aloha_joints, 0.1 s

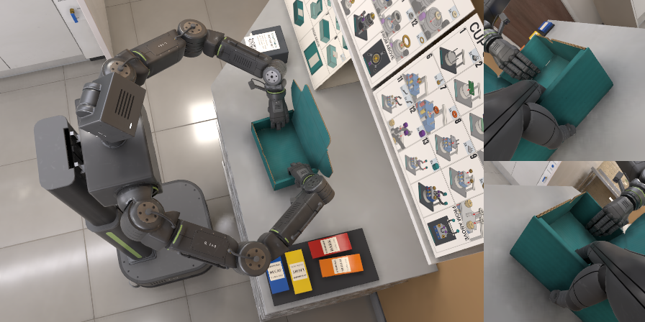R joints 63 34 -73 72 104 -69 -71, 542 -115 18, 0 2 -100, -15 99 2, 30, tips 13 27 105, 17 70 106, 4 69 105, -11 67 102, -23 61 91. L joints 64 37 -76 78 103 -64 -65, 529 108 17, 0 0 -100, 10 99 0, 3, tips 13 -33 103, 18 -49 105, 3 -48 105, -11 -45 103, -23 -44 91. Torso joints 766. Base. Camera 261 -554 1534, 8 34 -94, 97 -25 -1
[1.118, 0.638, -1.333, 1.368, 1.806, -1.121, -1.134, 0.04, 0.013, -0.033, 0.103, 0.018, -0.049, 0.105, 0.003, -0.048, 0.105, -0.011, -0.045, 0.103, -0.023, -0.044, 0.091, 1.103, 0.592, -1.268, 1.254, 1.824, -1.209, -1.245, 0.38, 0.013, 0.027, 0.105, 0.017, 0.070, 0.106, 0.004, 0.069, 0.105, -0.011, 0.067, 0.102, -0.023, 0.061, 0.091, 0.766, 0.000, 0.000, 0.000]

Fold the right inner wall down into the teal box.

[1.118, 0.639, -1.333, 1.369, 1.805, -1.121, -1.133, 0.00, 0.013, -0.064, 0.085, 0.016, -0.027, 0.095, 0.003, -0.042, 0.101, -0.010, -0.038, 0.100, -0.023, -0.045, 0.091, 1.069, 0.602, -1.226, 1.231, 1.883, -1.208, -1.313, 0.22, 0.014, 0.040, 0.100, 0.017, 0.063, 0.105, 0.004, 0.065, 0.104, -0.011, 0.065, 0.102, -0.023, 0.066, 0.091, 0.766, 0.000, 0.000, 0.000]
